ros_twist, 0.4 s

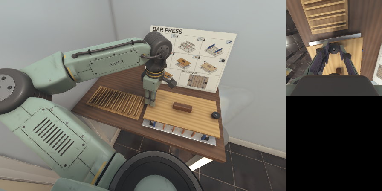R 568 59 924, 0 0 -100, 97 -24 -1, 30. Base. Head 14 50. Camera 232 18 1343, 63 15 -76, 24 -97 0

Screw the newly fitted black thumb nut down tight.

twist: {linear: {x: 0.000, y: 0.002, z: -0.001}, angular: {x: 0.00, y: 0.01, z: -2.10}}
gripper: {position: 0.024}
cmd_vel: {linear: {x: 0.000, y: 0.000}, angular: {z: 0.000}}
head: {pan: 0.00, tilt: 0.00}
